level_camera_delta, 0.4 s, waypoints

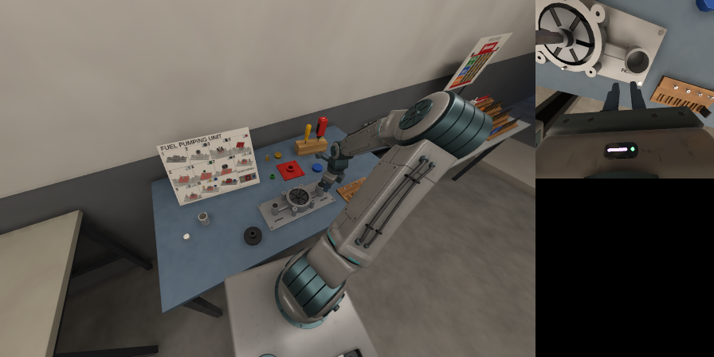R 276 649 515, -1 100 0, 66 0 75, 19. Base. Camera 758, 0 75 66, 100 0 0

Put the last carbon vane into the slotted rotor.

R641503543500522499500
